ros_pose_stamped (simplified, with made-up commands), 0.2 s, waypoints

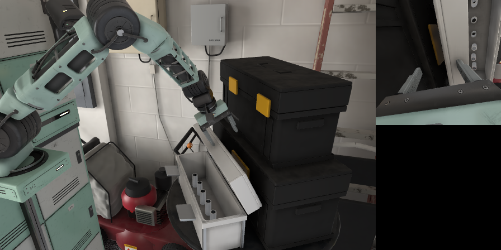R 686 305 1098, 38 24 -89, -75 -48 -45, 86. Camera 858 -554 1523, -31 86 -40, 95 32 -3
pose: {position: {x: 0.6858, y: 0.3053, z: 1.0977}, orientation: {x: -0.853, y: 0.467, z: -0.115, w: 0.202}}
gripper: {position: 0.0857}

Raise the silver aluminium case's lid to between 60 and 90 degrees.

pose: {position: {x: 0.7072, y: 0.3173, z: 1.0952}, orientation: {x: -0.848, y: 0.468, z: -0.124, w: 0.216}}
gripper: {position: 0.0856}
